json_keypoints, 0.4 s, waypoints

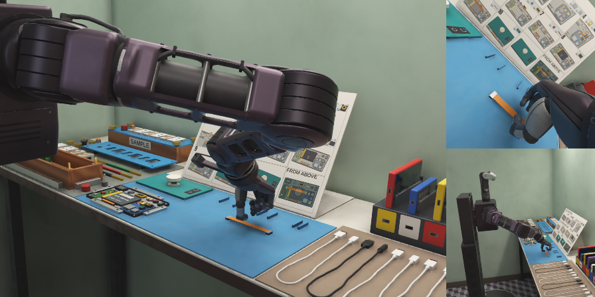R 473 -173 17, 0 0 -100, 100 5 0, 9, tips 14 24 91, 15 54 91, 6 36 63, -8 34 56, -18 33 50. Base. Camera -247 -711 387, 74 63 -24, 65 -76 3
{"arm": {"points": [473.3, -173.4, 136.8, 458.7, -174.0, 16.8, 487.3, -172.6, 16.8], "thumb": [14.2, 24.3, 90.7], "index": [14.9, 54.5, 91.3], "middle": [5.5, 36.5, 62.7], "ring": [-8.4, 33.8, 55.8], "little": [-17.6, 33.1, 49.6]}, "base": [0.0, 0.0, 0.000]}

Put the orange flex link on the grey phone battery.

{"arm": {"points": [474.3, -171.6, 120.2, 459.7, -172.1, 0.2, 488.3, -170.9, 0.1], "thumb": [14.3, 24.2, 90.7], "index": [14.7, 54.0, 91.4], "middle": [5.5, 36.5, 62.1], "ring": [-8.5, 33.2, 55.3], "little": [-18.1, 33.3, 49.2]}}
